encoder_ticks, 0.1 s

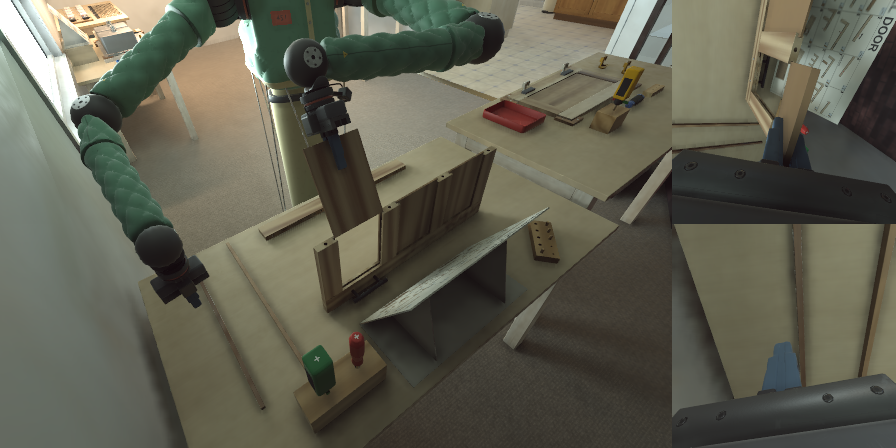R joints 62 46 -76 74 74 -79 -3, 887 -421 83, 0 0 -100, -49 87 0, 0. L joints 81 23 -81 101 52 -98 8, 833 -18 374, 47 16 -87, 78 39 49, 5. Torso joints 830. Base. Camera 1436 -133 782, -71 11 -69, 22 97 -7
2759,2572,1183,2885,2884,1154,2015,0,2965,2315,1128,3196,2643,929,2137,5,830,0,0,2048

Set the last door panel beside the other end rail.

2759,2572,1183,2884,2884,1154,2015,0,2964,2316,1146,3175,2682,933,2111,0,830,0,0,2048
